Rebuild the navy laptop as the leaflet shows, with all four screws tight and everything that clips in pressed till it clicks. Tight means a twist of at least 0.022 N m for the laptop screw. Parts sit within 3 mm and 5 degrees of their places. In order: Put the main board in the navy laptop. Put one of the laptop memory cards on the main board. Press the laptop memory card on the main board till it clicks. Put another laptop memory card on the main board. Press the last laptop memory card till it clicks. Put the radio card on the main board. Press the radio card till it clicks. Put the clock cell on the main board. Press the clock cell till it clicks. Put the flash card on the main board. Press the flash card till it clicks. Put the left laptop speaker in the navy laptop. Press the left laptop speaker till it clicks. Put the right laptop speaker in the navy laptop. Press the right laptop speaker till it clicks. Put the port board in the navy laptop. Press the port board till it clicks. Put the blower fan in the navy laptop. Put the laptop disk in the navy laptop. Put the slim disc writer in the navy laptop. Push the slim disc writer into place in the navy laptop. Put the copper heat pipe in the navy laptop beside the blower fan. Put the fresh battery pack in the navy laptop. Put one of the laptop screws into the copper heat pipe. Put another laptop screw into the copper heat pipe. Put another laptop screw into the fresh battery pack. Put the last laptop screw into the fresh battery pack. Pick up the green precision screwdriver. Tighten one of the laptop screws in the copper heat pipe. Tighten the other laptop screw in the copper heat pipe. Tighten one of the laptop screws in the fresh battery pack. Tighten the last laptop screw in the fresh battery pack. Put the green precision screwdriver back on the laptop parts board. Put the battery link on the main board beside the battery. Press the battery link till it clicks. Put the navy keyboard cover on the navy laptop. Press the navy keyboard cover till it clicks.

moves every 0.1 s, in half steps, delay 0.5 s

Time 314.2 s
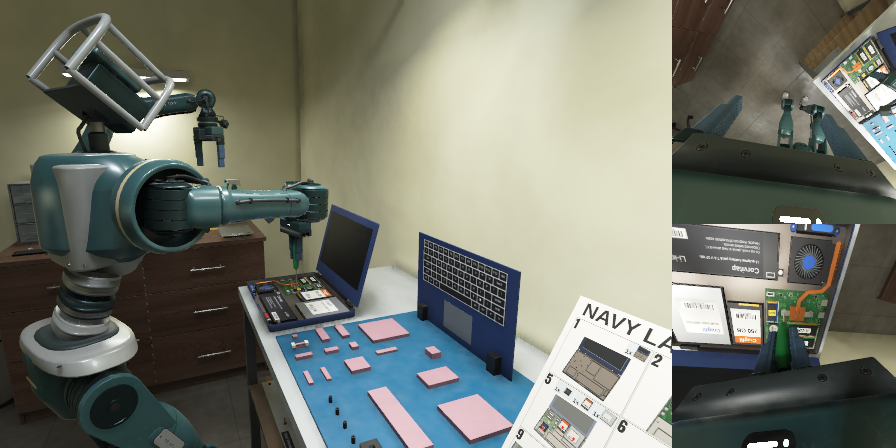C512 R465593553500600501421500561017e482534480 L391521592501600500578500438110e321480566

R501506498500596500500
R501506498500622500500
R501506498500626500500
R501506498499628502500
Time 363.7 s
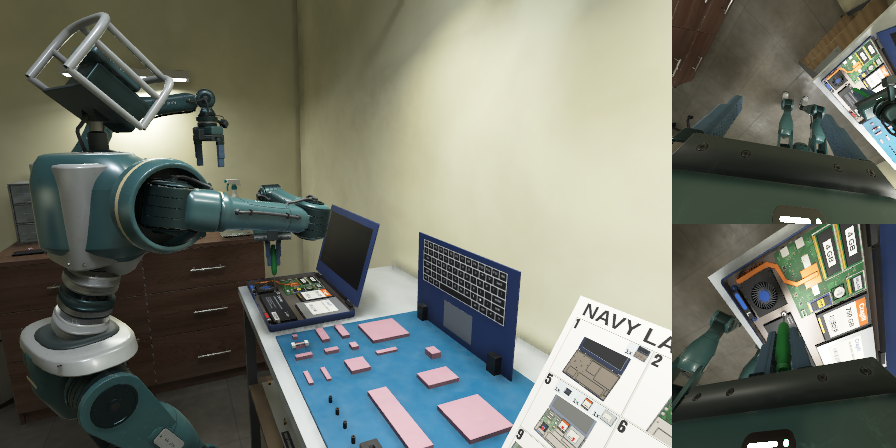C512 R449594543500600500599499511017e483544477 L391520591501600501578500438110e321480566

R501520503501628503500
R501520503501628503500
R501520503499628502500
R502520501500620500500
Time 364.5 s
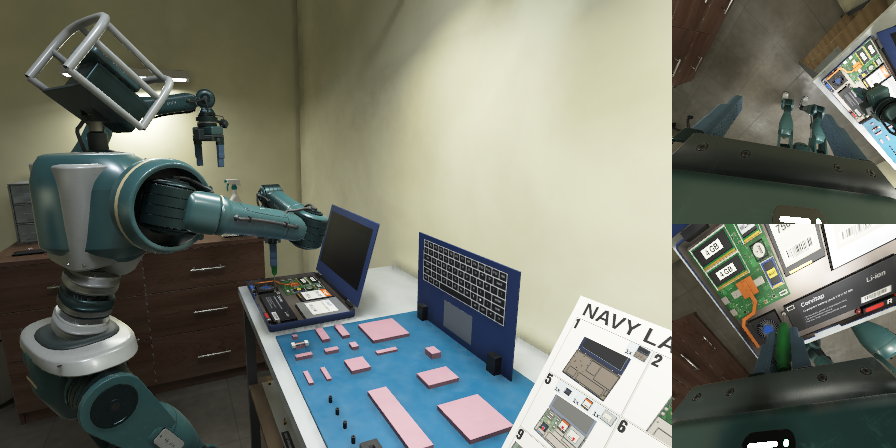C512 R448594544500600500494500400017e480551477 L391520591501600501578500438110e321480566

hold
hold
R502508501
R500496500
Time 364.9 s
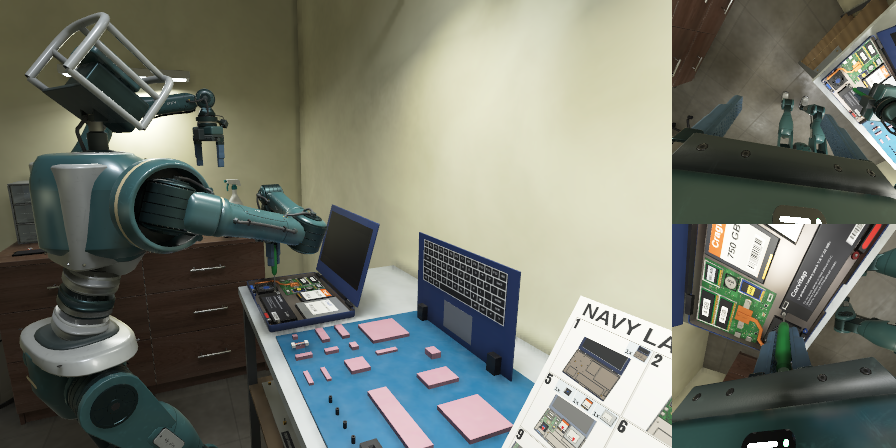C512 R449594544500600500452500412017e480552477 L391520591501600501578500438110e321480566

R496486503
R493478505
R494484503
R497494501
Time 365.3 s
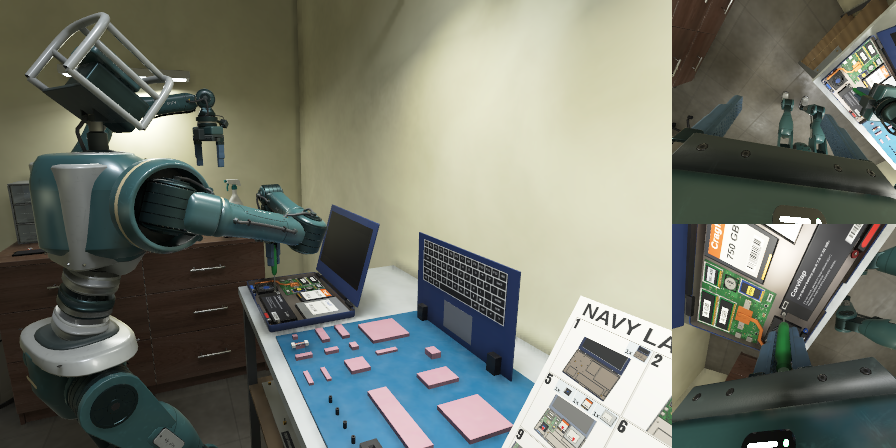C512 R448594544500600500451500413017e480552477 L391520591501600501578500438110e321480566

hold
hold
hold
hold
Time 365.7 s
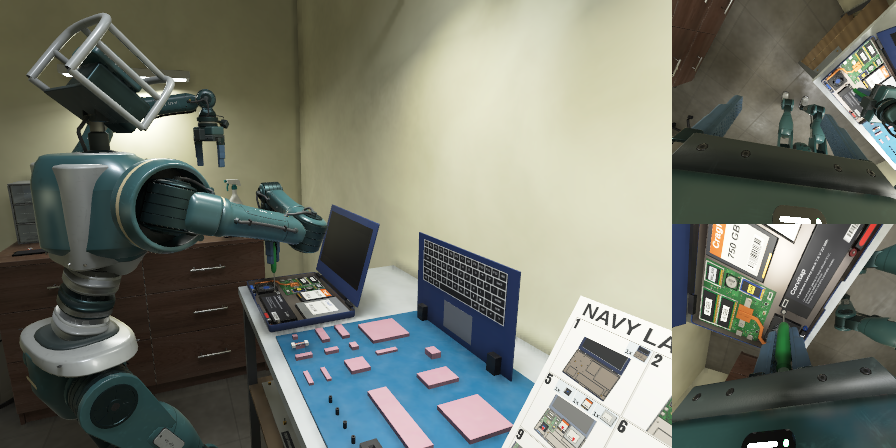C512 R448591545500600500451500413017e480551478 L391520592501600500578500438110e321480566

hold
R501492498500496500500
R501486498500490500500e505488498
R500488496500468500500e511476497
R498494490500442500500e513478493
R498496486500418500500
R498498483500402500500
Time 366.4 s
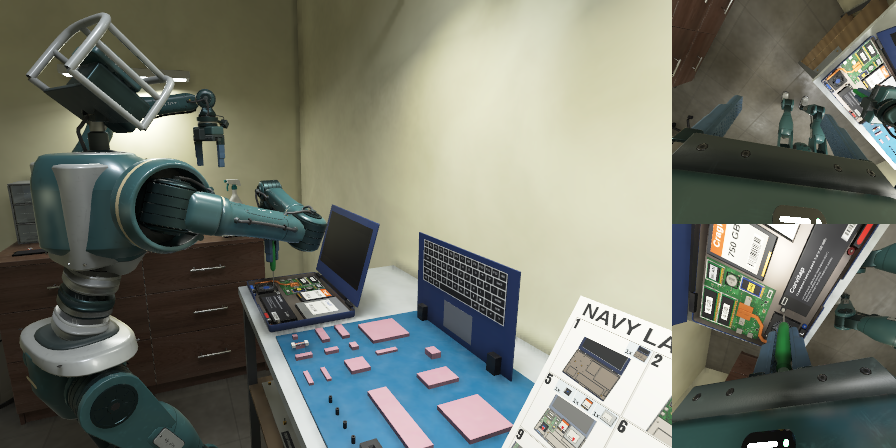C512 R447591545500600500451500413017e480551478 L391521592501600500578500438110e321480566

R500498482500396500500
R498498481500394500500
R498498481500394500500
R500498482500394500500
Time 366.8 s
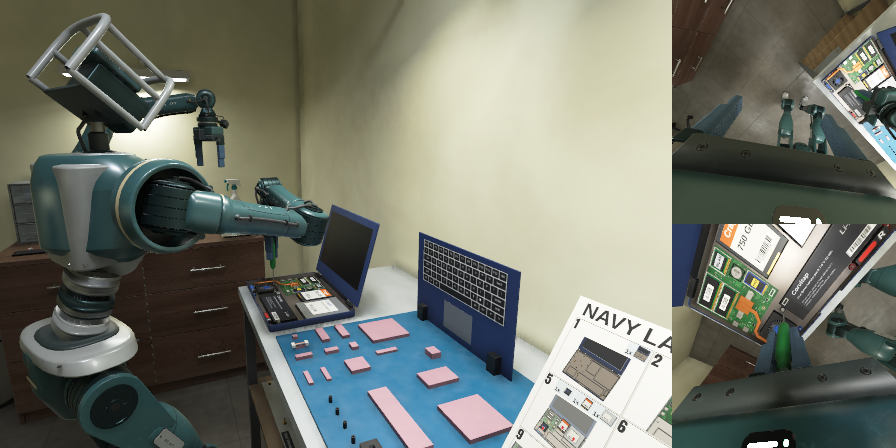C512 R447589543500600500479500402017e482547477 L391521592501600500578500438110e321480566

R500498482500394500500
R498500481500394500500
R498500481500394500500
R498500481500394500500
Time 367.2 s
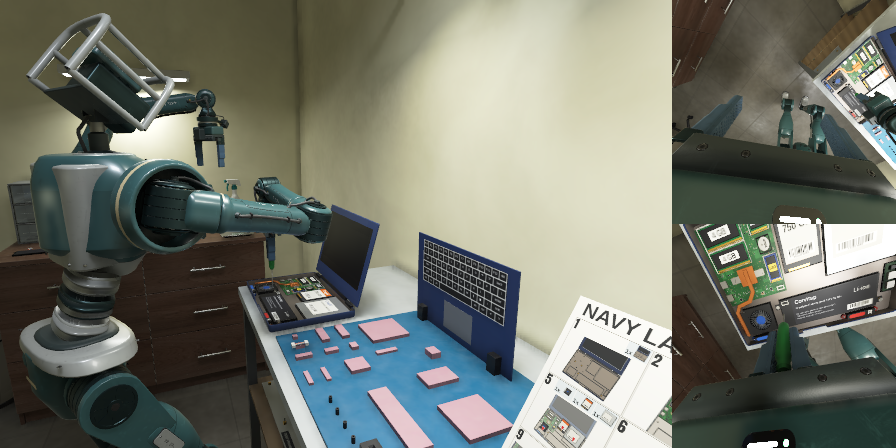C512 R447589539500600500551500414017e484545475 L391521592501600500578500438110e321480566

R498500481500394500500
R498500481500394500500
R500500482500394500500
R501500480500394500500
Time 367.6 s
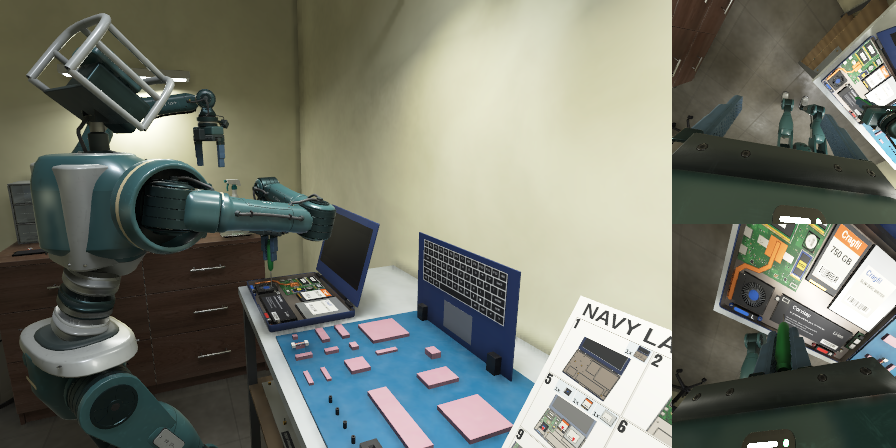C512 R447588535500600500596500473017e486543472 L391521592501600500578500438110e321480566

R499500479500394500500
R498500481500394500500
R498500481500394500500
R498500481500396500500
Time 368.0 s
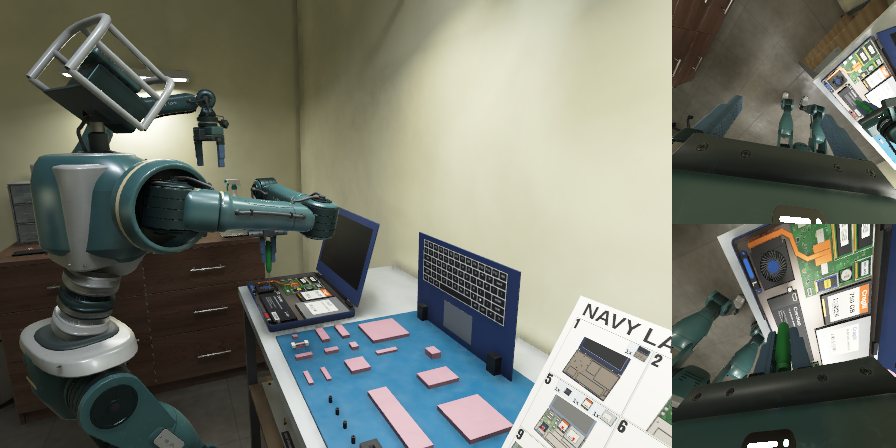C512 R447588531500600500588500547017e488541469 L391521592501600500578500438110e321480566

R500500482500400500500
R499500484500406500500
R499500488500428500500
R499500493500452500500
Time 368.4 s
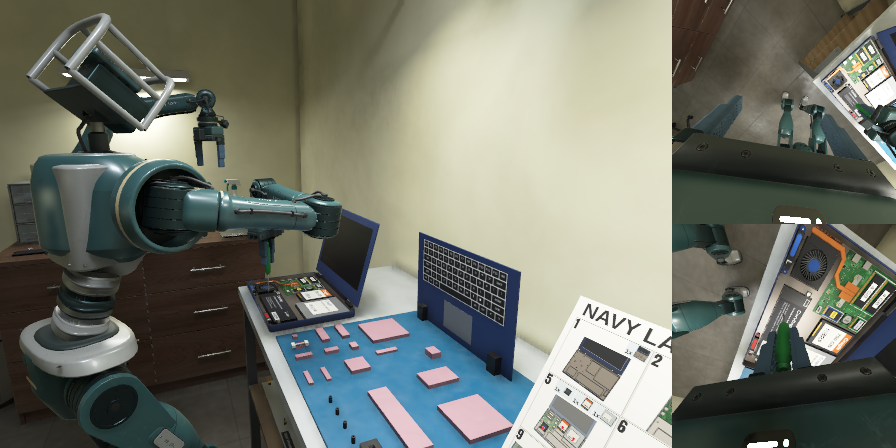C512 R447588527500600500531500595017e490540466 L391521592501600500578500438110e321480566

R500500496500476500500
hold
hold
hold
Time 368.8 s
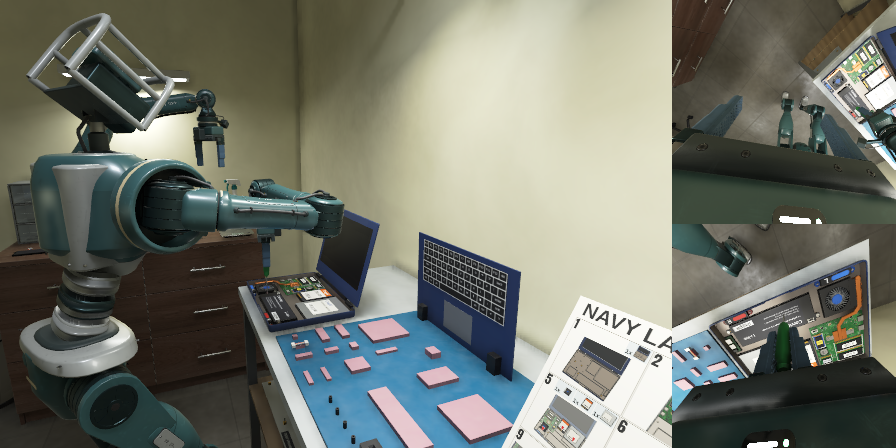C512 R446588524500600500463500593017e491539463 L391521592501600500578500438110e321480566

B499498500
B497493500
B493485499
B489477499
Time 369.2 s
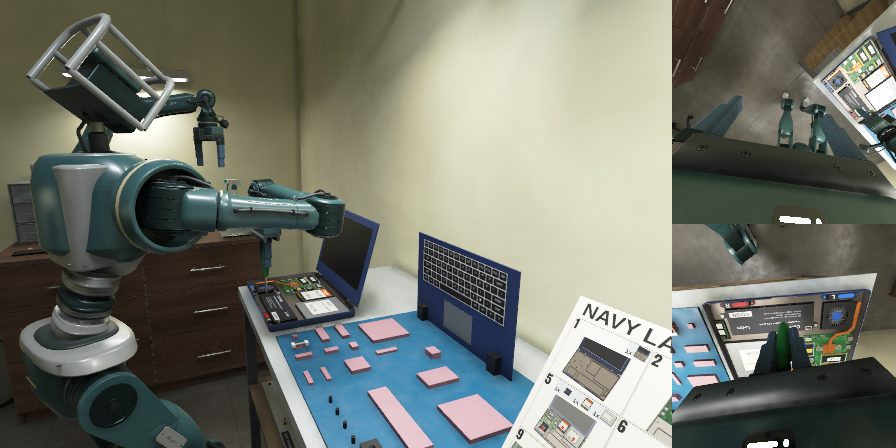C512 R446588523500600500449500586017e491539463 L391521592501600500578500438110e321480566

B487471499
B486468499
B486468499
B487471499
B489476499
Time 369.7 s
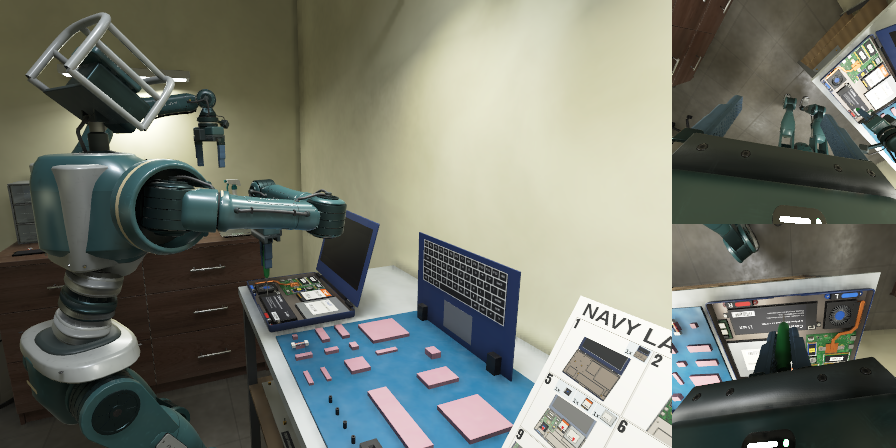C512 R448588519500600499450500586017e494539457 L393521588501600500578499438110e324480560

B492483499
B496491500
hold
hold
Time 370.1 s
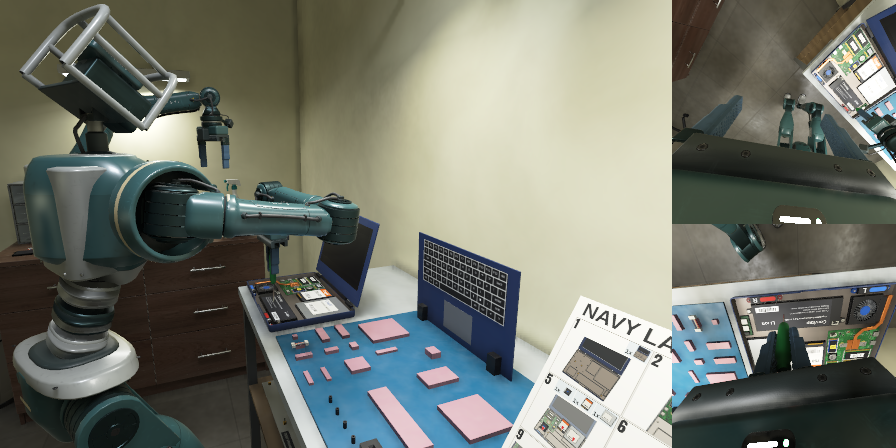C512 R455588506500600500450500587017e500539444 L400521575501600500578500438110e331480548

hold
hold
hold
hold
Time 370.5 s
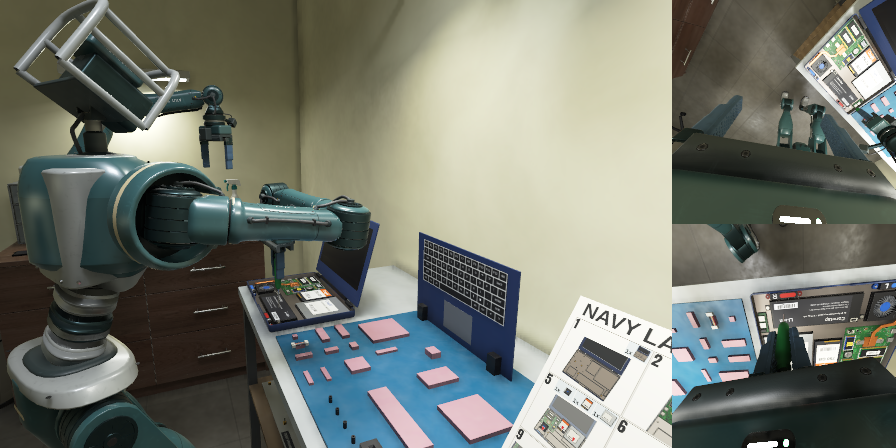C512 R459588499500600500450500587017e503539439 L404520568501600501578500437110e334480543

R499500497500488500500
R501500494500472500500
R501500489500446500500
R500500487500424500500
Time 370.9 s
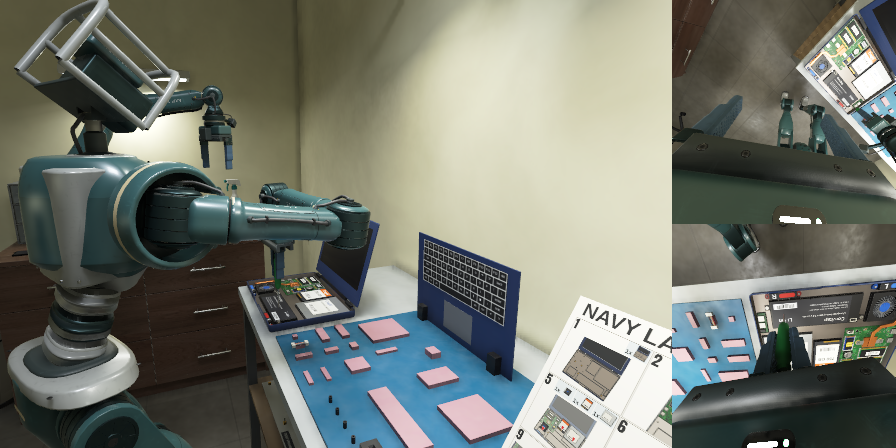C512 R458588500500600500450500587017e503539440 L403521569501600500578500437110e334480543

R500500482501408498500
R501500480501404498500
R501500480500400500500
R500500482498402499500
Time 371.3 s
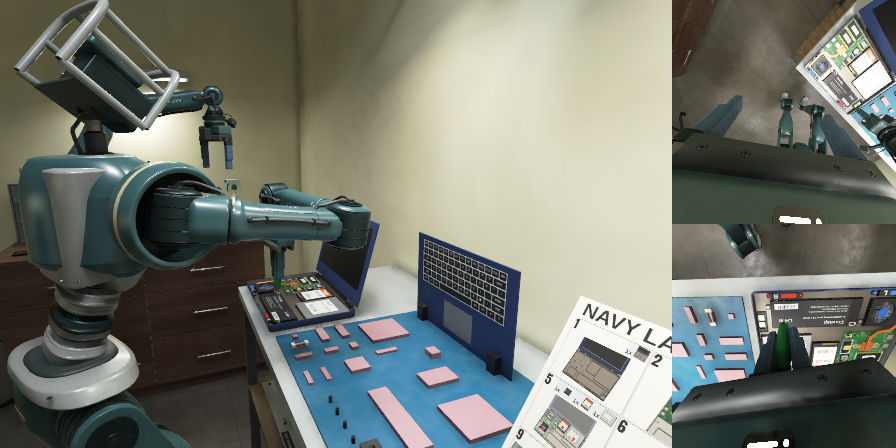C512 R458588499500600500439500579017e503539439 L403521569501600500578500437110e334480543

R500500487500416500500
R501502489500434500500
R501508494500460500500
R500512496500482500500
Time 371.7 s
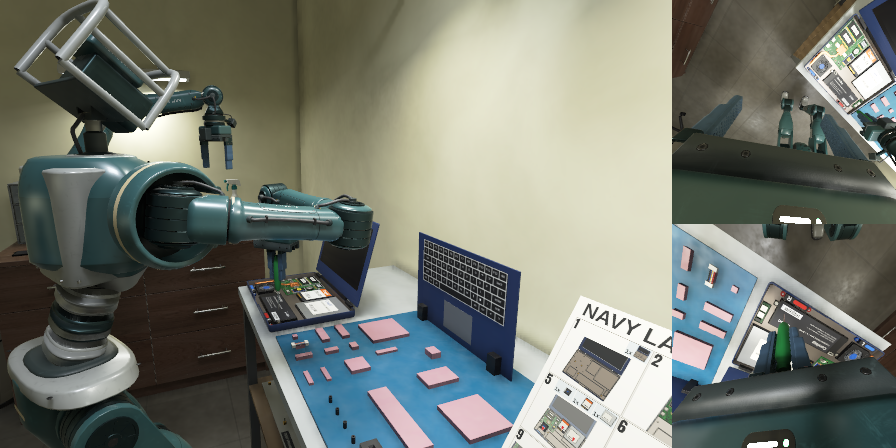C512 R459588495500600500403500525017e504538435 L403521569501600500578500437110e334480543

R499510497
hold
R500500500501500498500
hold
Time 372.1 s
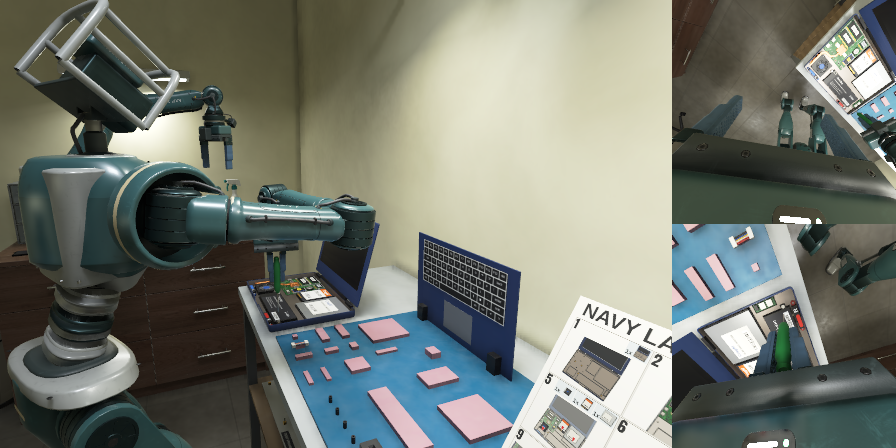C512 R459589493500600500405500470017e505538433 L403521569501600500578500437110e334480543

hold
hold
hold
R502506496
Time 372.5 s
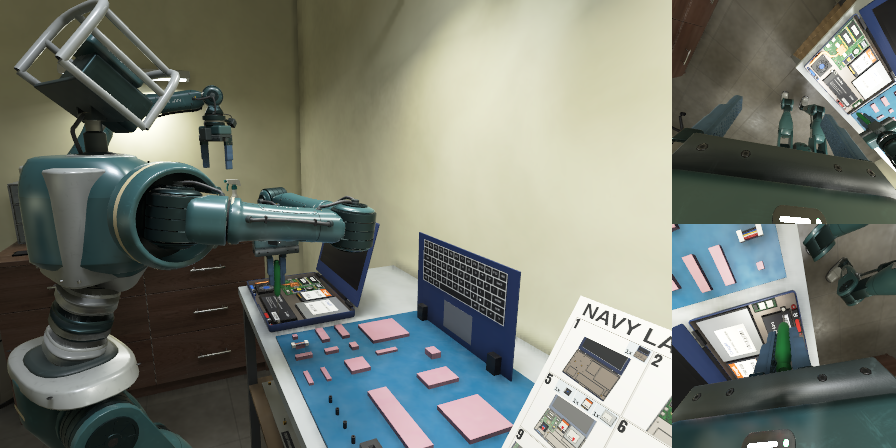C512 R459590492500600500406500466017e505539433 L403521569501600500578500437110e334480543

R502512492
R502516492
R500514496
R501512498
R500508500
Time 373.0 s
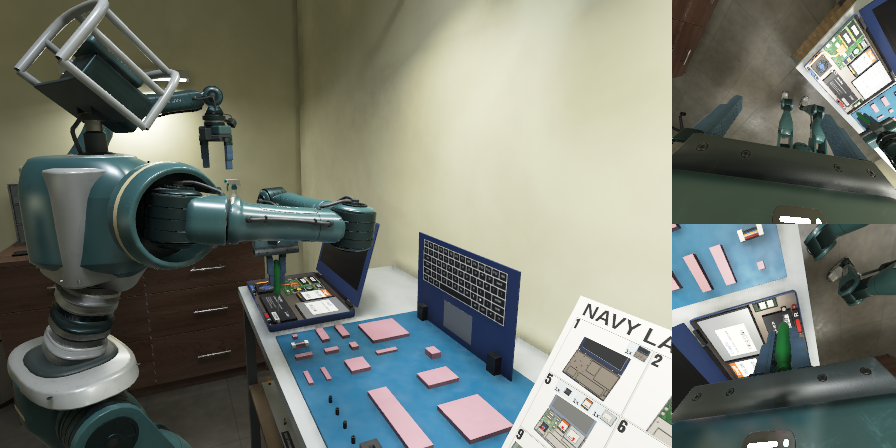C512 R459591492500600500406500466017e505539433 L403521569501600500578500437110e334480543

R500504500
hold
hold
R502504501
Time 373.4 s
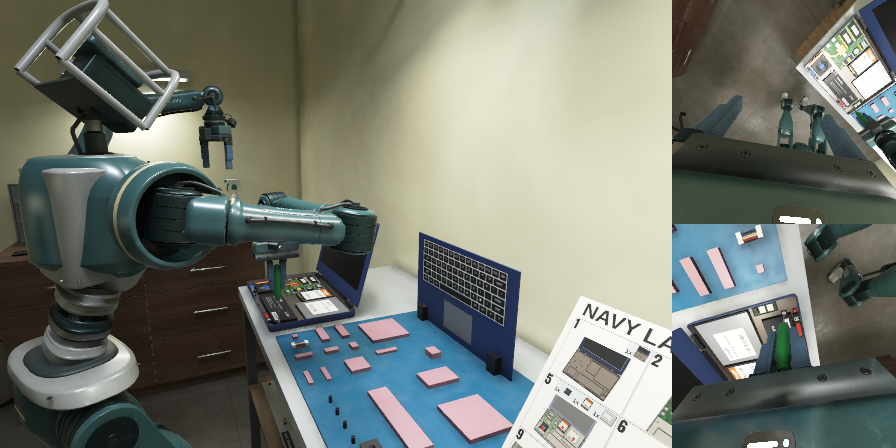C512 R459594491500600500406500466017e505540432 L403521569501600500578500437110e334480543

R502506501500508500500
R502506501500550500500
R502506501500596500500
R503506499500620500500
R503506499500626500500e498508499
R503506499500626500500
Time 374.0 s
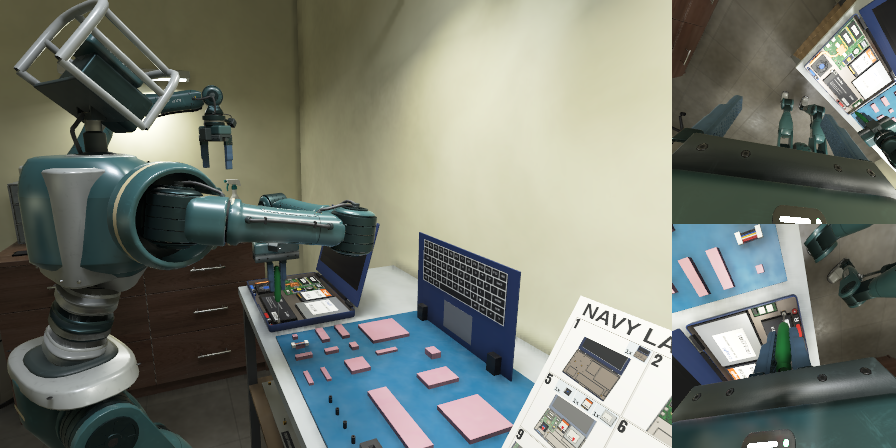C512 R459594491500600500406500467017e505540432 L403521569501600500578500437110e334480543

R503506499500626500500
R501506498500626500500
R501506498500628500500
R501506498500628500500
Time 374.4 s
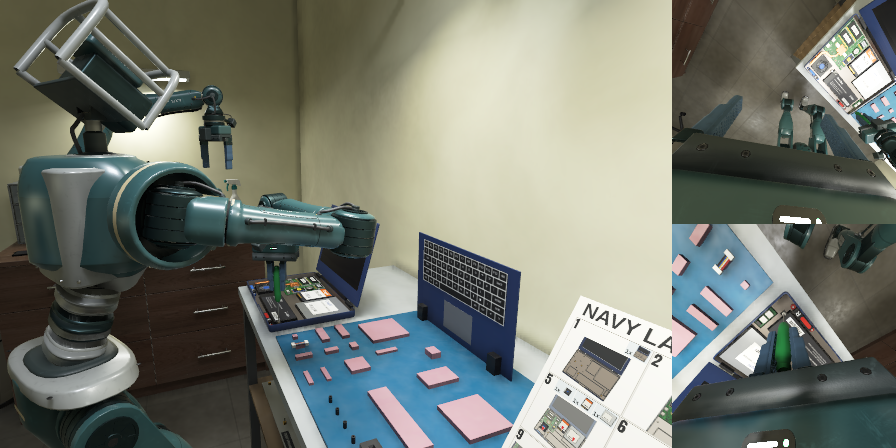C512 R459594491500600500405500532017e505542431 L403521569501600500578500437110e334480543

R501506498500626500500
R501506498500626500500
R500506500500626500500e498510499
R500506500500628500500
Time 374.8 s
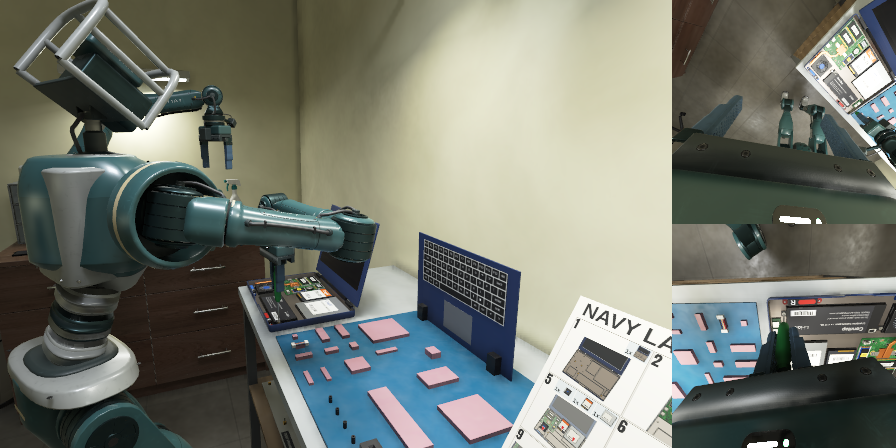C512 R459594491500600500466500594017e504544431 L403521569501600500578500437110e334480543

R500506500500628500500
R500506500500626500500
R500506500500626500500
R500506500500626500500
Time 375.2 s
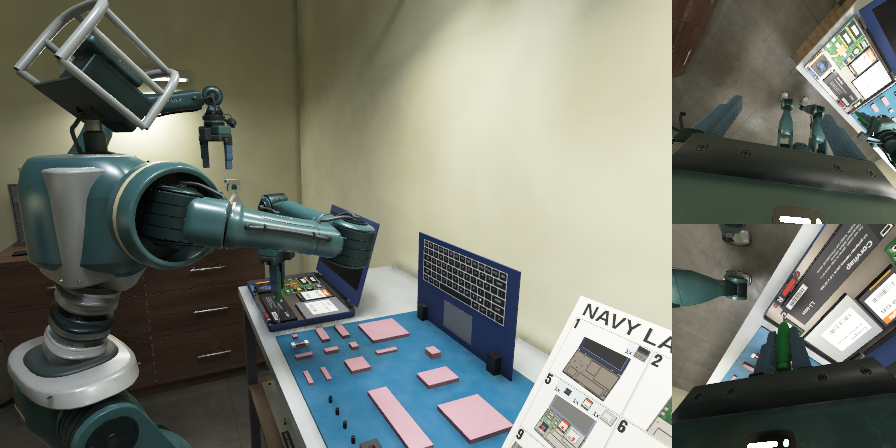C512 R459594491500600500552500585017e504547431 L403521569501600500578500437110e334480543

R500506500500628500500
R500506500500628500500
R500506500500626500500
R500506500500626500500e500502500
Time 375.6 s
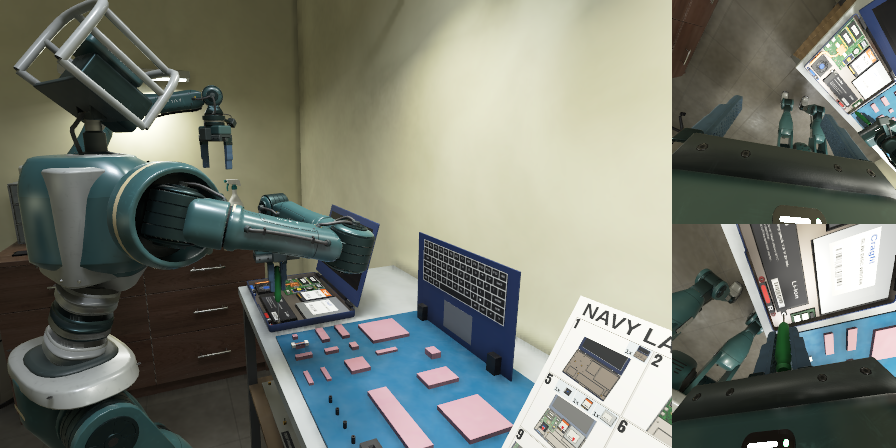C512 R459594490500600499599500513017e503549431 L403521569501600500578500437110e334480543

R501506503500626500500e504488502
R501506503500626500500
R502506501500618500500
R502506501500578500500
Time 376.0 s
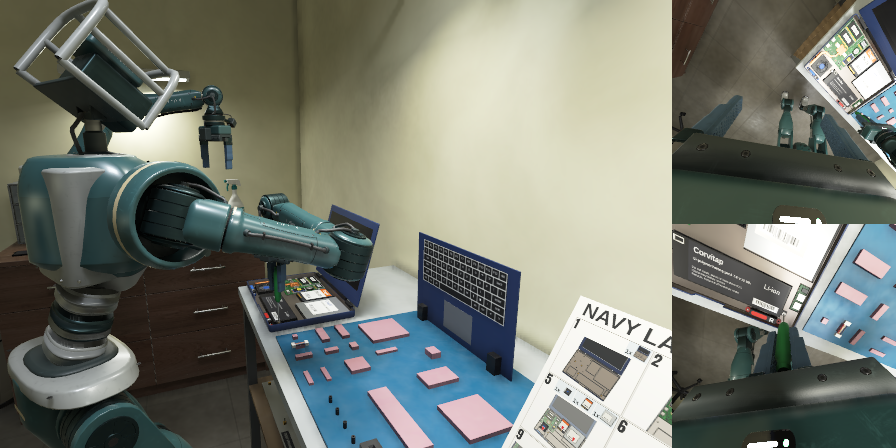C512 R459594491499600500571500430017e502553431 L403521569501600500578500437110e334480543

R502506501500532500500
hold
hold
R500498500
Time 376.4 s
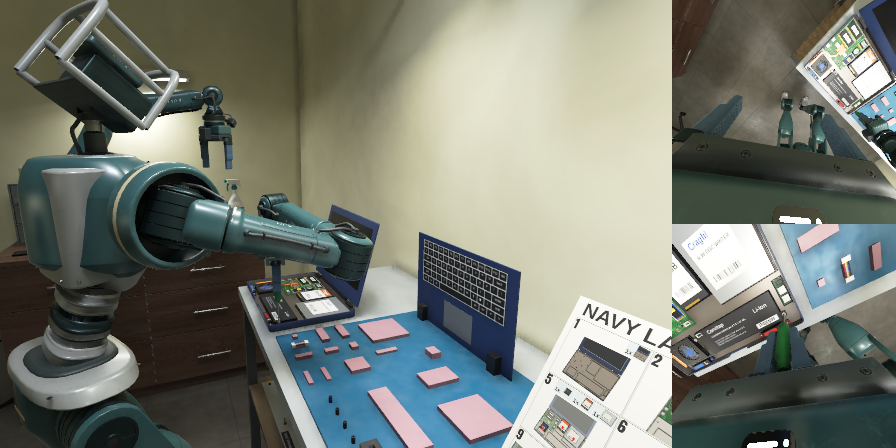C512 R459594491500600500490500400017e502553431 L403520569501600500578500437110e334480543

R500494500501492498500
R500492500501450498500
R501496498500406500500
R501498498500382500500
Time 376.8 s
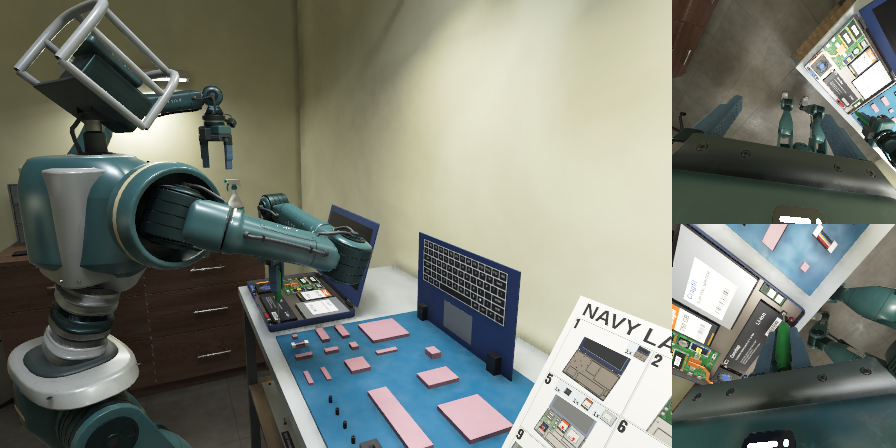C512 R459594491499600500467500405017e502553431 L403521569501600500578500437110e334480543

R500500500500376500500
R500500500501374498500
R501500498501376498500
R501500498500376500500e505480498
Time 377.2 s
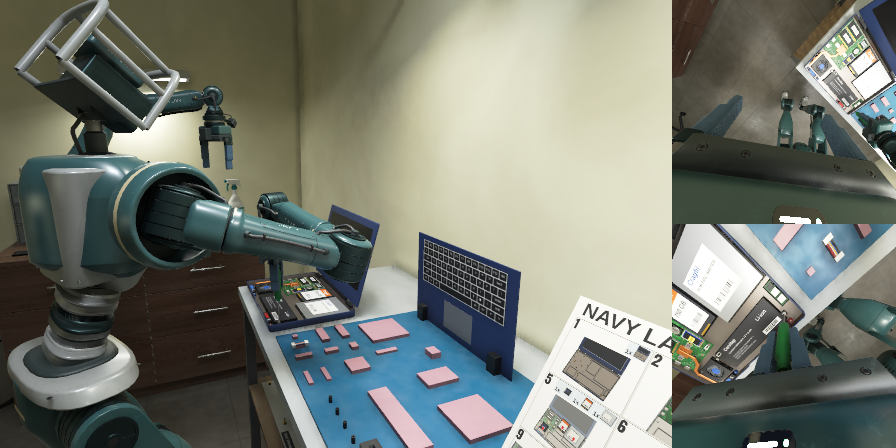C512 R459593491500600500501500400017e503552431 L403521569501600500578500437110e334480543

R500500500500374500500
R502500501501374498500
R500500500501374498500
R500500500500376500500
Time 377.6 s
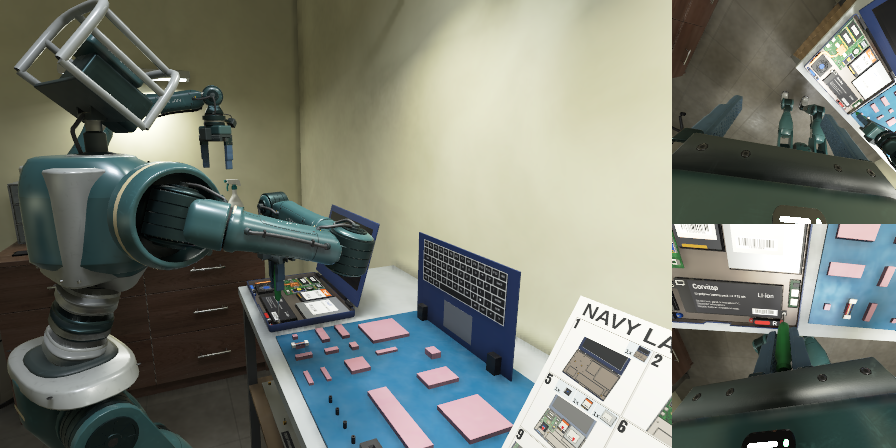C512 R459593491500600500578500438017e503549431 L403521569501600500578500437110e334480543

R502500501500376500500
R502500501500376500500
R502500501501374498500
R502498501501374498500
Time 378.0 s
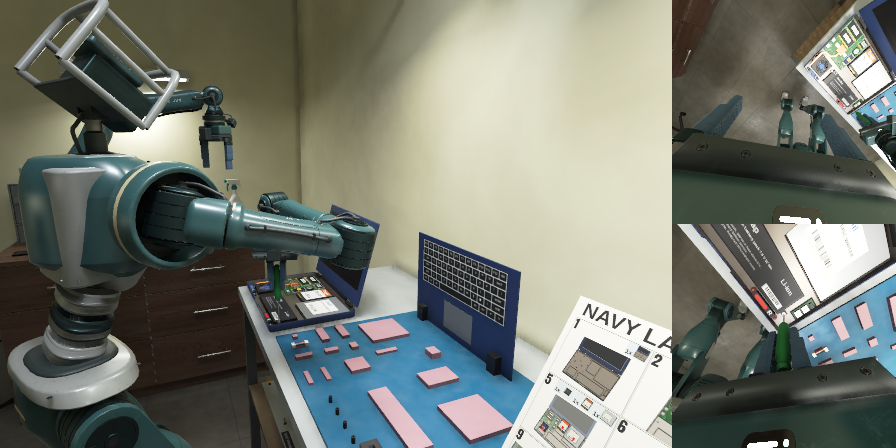C512 R459593490500600500597500523017e504546431 L403521569501600500578500437110e334480543

R500500500499374497500
R500500500498374499500
R499500502500376500500
R499500502500376500500
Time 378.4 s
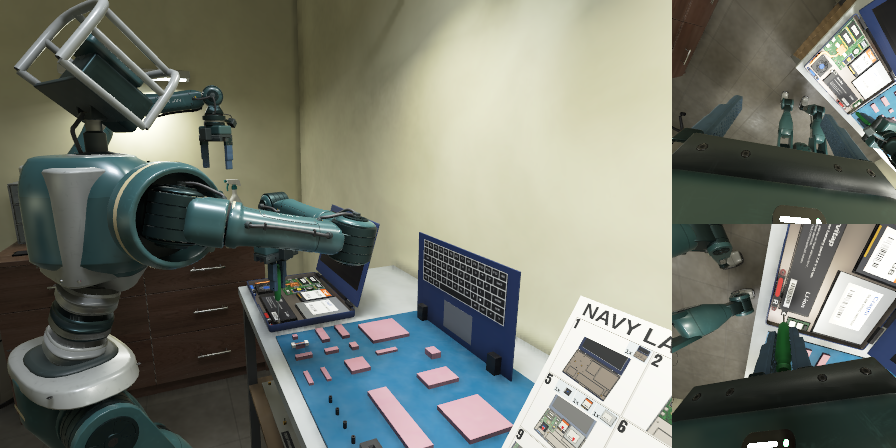C512 R459593491500600500543500590017e505544431 L403521569501600500578500437110e334480543

R499500502501374498500e501486503
R499500502501374498500
R500498500500376500500
R498500499498376499500
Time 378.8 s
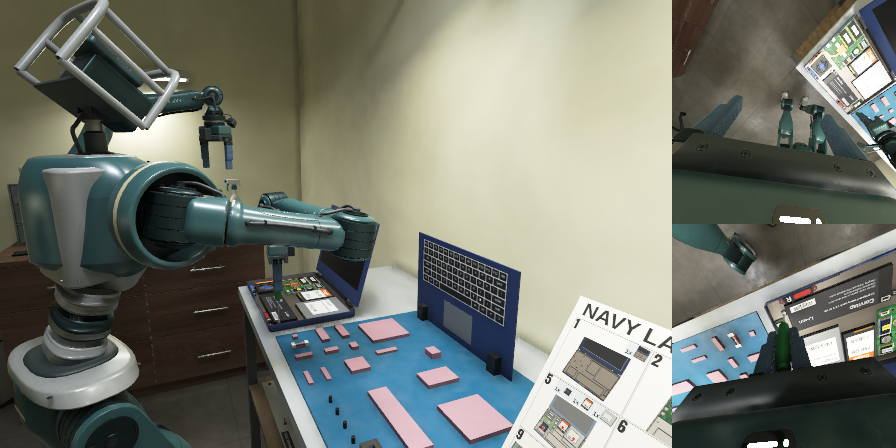C512 R459593491500600500456500590017e505542431 L403521569501600500578500437110e334480543

R500502500499382497500
R500506500501424498500
R500510500500478500500
R500510500500544500500
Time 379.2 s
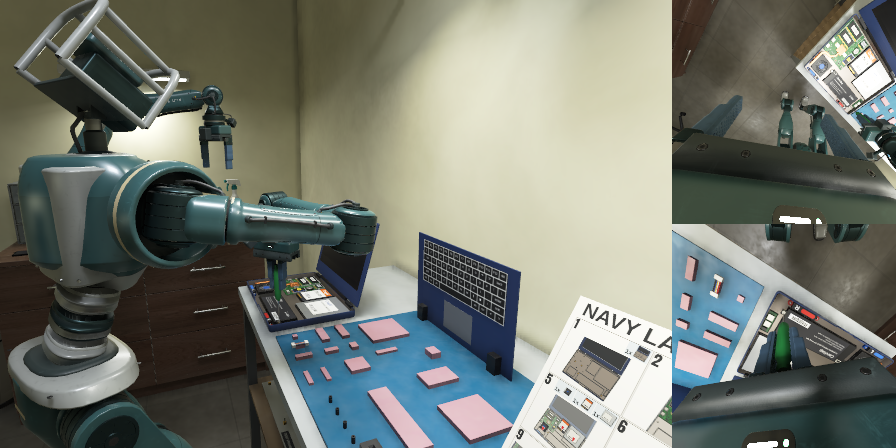C512 R459593491500600500402500522017e505540431 L403521569501600500578500437110e334480544

R500508500499596502500
R500508500501622503500
R500508500501626503500e498510499
R500508500502628501500e498510499
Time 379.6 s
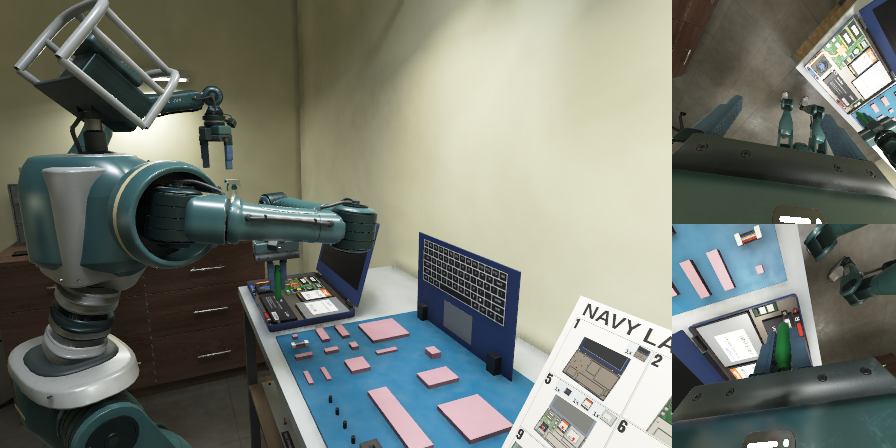C512 R459594491500600500405500468017e505539431 L403521569501600500578500437110e334480544

R500508500502628501500e499510497
R500508500502628501500
R500508500501628503500
R500508500502628501500
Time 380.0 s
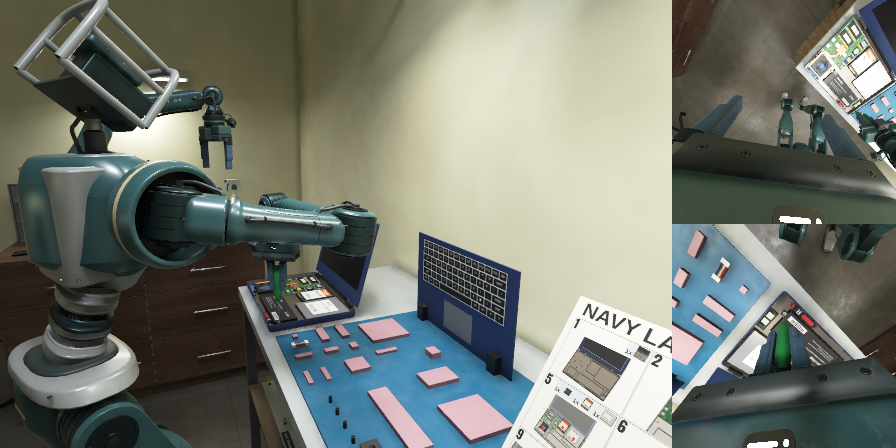C512 R459594491501600500409501542017e505541432 L403521569501600500578500437110e334480544

R500508500502628501500
R500508500502628501500
R502508501502628501500
R502508501502626501500
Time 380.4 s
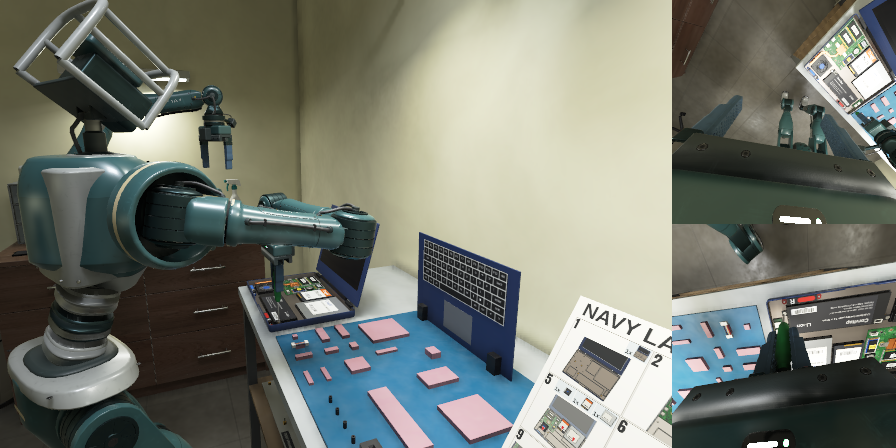C512 R459594491500600499477501597017e505543431 L403521569501600500578500437110e334480543

R502508501500628500500
R500508500501628498500e498510499
R500508500501628498500
R502508501501628498500
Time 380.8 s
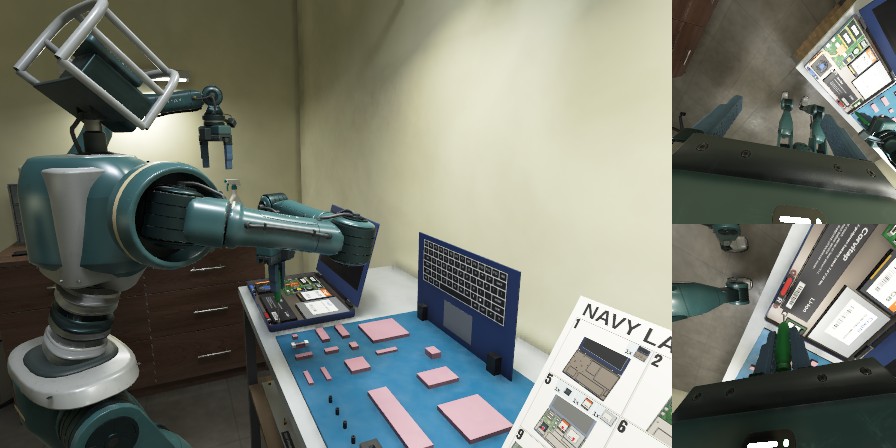C512 R459594490500600499561501579017e504545431 L403521569501600500578500437110e334480543

R502508501500628500500
R502508501500628500500
R502508501498628499500
R502508501498628499500
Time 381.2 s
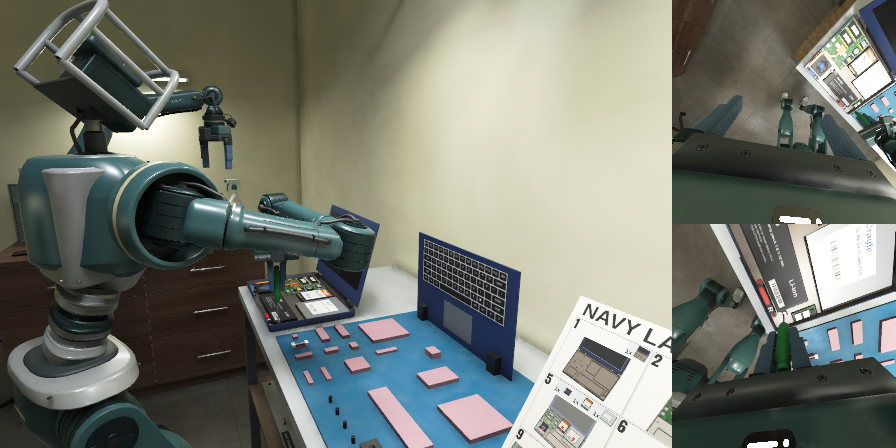C512 R459594490499600500600501501017e504548431 L403521569501600500578500437110e334480543

R500506500500628500500
R502504501500626500500
R502504501500618500500e496512500
R502504501500578500500
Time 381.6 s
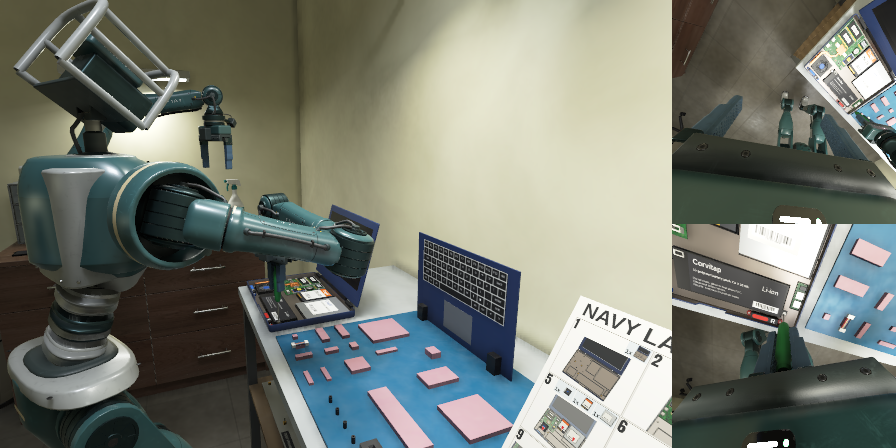C512 R459594491499600500563500422017e503551431 L403521569501600500578500437110e334480543

hold
hold
hold
R500498500
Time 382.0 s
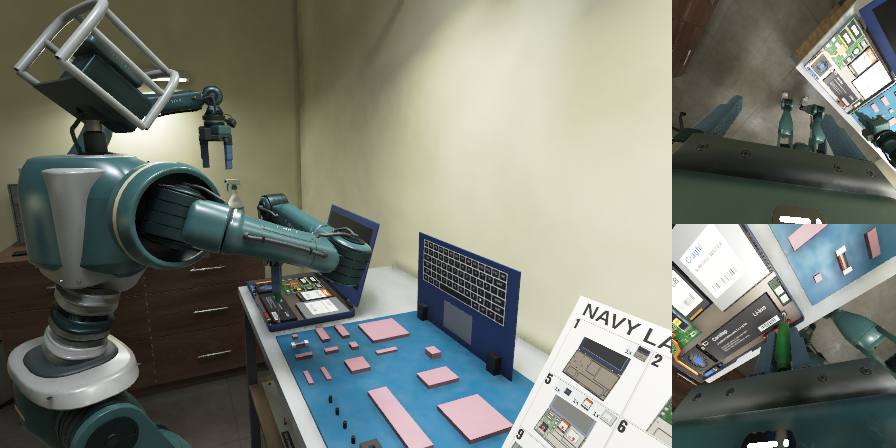C512 R459594491499600500481500402017e502554431 L403520569501600500578500437110e334480543

R500494500500494500500
R500492500501452498500e511468501
R500496500501406498500e512458502
R500498500498380499500
R501500498498376499500
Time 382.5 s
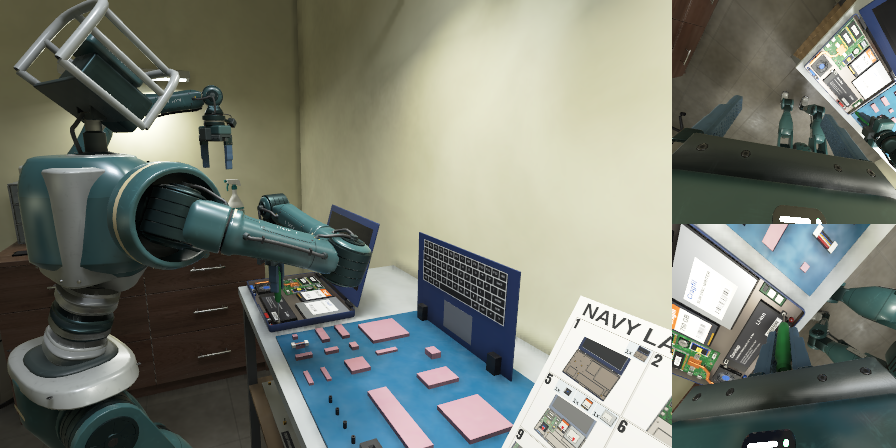C512 R459594491500600500468500405017e502554431 L403521569501600500578500437110e334480543

R501500498500374500500
R501500498500376500500
R500500500500376500500
R500500500500374500500
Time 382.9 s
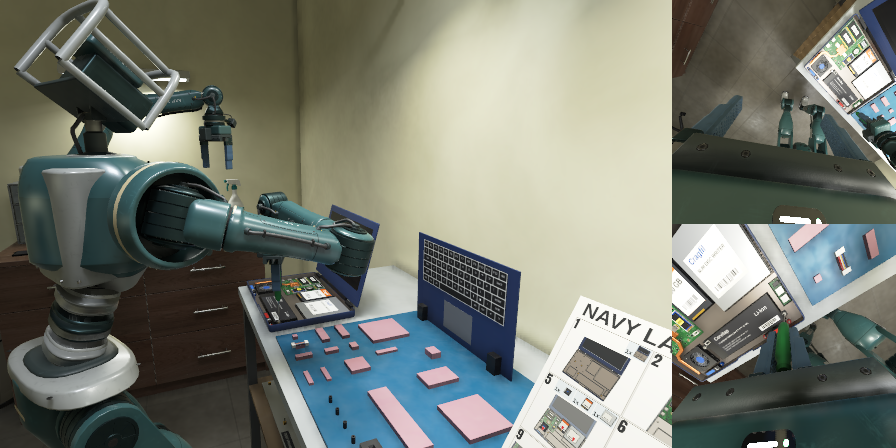C512 R459593491500600500522500403017e503549431 L403521569501600500578500437110e334480543

R500500500500374500500
R502500501500374500500
R502500501501376498500
R502500501501376498500
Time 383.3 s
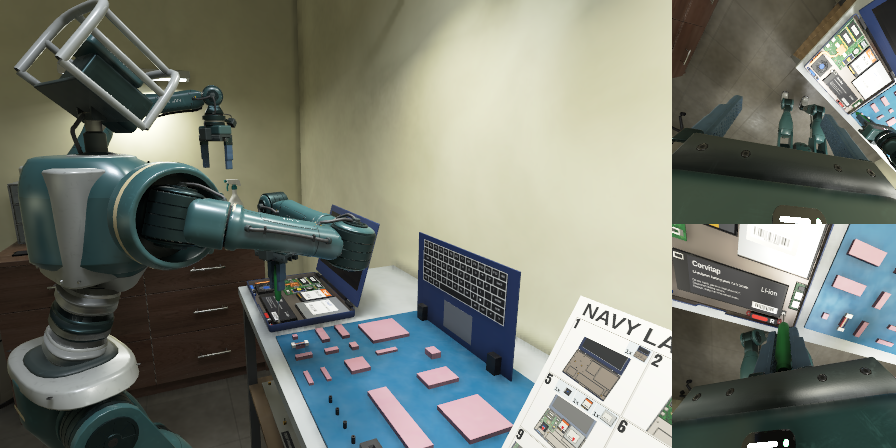C512 R459593490500600500590500457017e504546431 L403521569501600500578500437110e334480543

R500498500500374500500
R500500500500374500500
R502500501500376500500e503484499
R502500501500376500500
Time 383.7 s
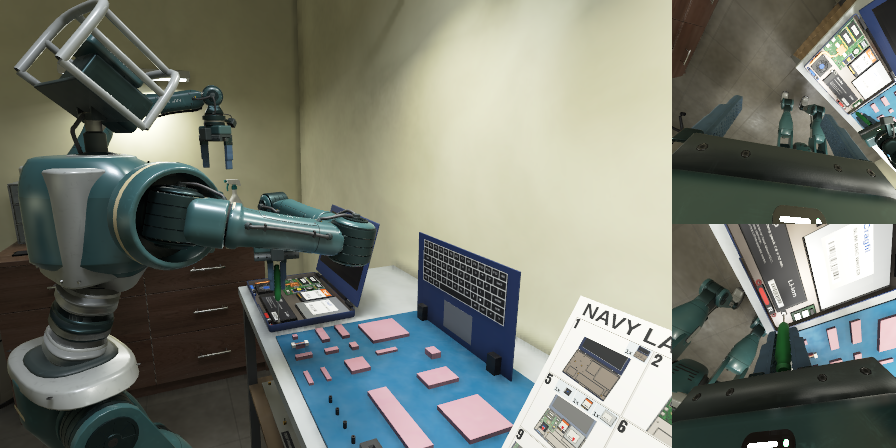C512 R459593491500600500590500544017e504544431 L403521569501600500578500437110e334480543

R500498500500376500500
R500500500501374498500
R499500502501374498500
R499500502499374497500
